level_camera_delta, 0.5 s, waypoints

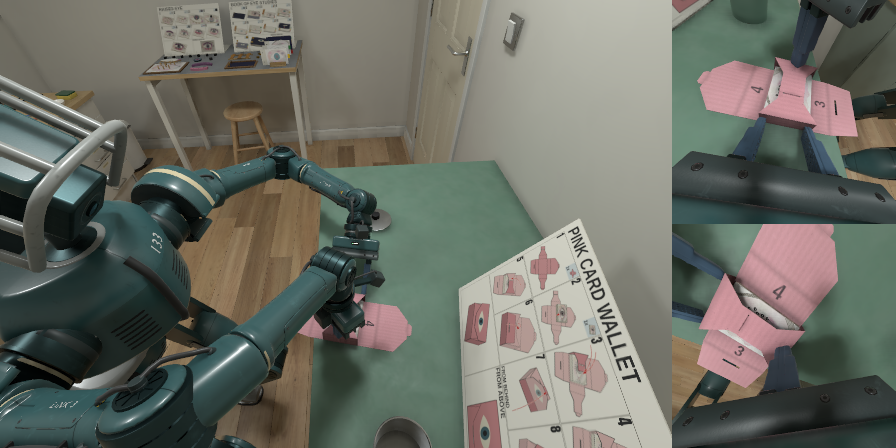R -29 635 326, 0 100 -2, 60 -1 -80, 0. L 0 657 446, -16 65 -75, -98 0 21, 50. Base. Camera 680, -4 70 71, 100 6 0

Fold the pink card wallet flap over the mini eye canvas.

R453496495524473483500 L510466490508500498451 B500500500
